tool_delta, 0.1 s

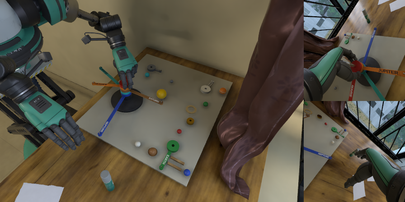R -248 470 317, 0 100 0, 86 0 -50, 96, tips 15 -12 123, 21 106 124, 4 106 125, -13 107 122, -28 104 102. L -110 525 582, 1 100 1, -47 0 88, 39, tips 15 -18 124, 24 -71 125, 6 -73 125, -10 -42 56, -22 -42 51. Base. Camera 641, 0 74 68, 100 0 0

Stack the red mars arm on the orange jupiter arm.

R500500500 L500500491500500500502t500501500i499499500m500499500r500500500l501501501 B500500500
